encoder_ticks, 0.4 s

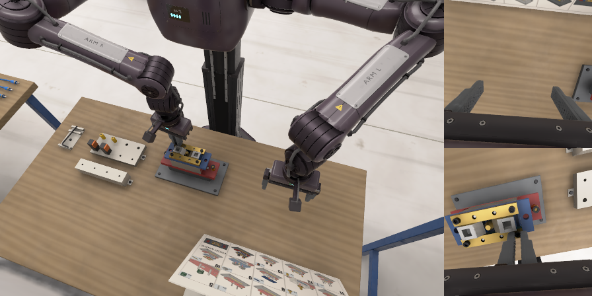R joints 95 11 -112 110 -69 -3 14, 353 -2 150, 0 -1 -100, -12 -99 1, 8. L joints 111 69 -128 108 -70 1 -53, 423 361 172, 0 0 -100, 1 -100 0, 110. Torso joints 871. Base. Camera 709 287 857, -46 -18 -87, -31 95 -3
3132,2177,771,3299,1266,2019,2208,8,3313,2834,588,3275,1250,2064,1444,110,871,0,0,2048

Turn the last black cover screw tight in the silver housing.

3117,2183,786,3294,1253,2015,2311,23,3313,2834,588,3275,1250,2064,1443,110,871,0,0,2048
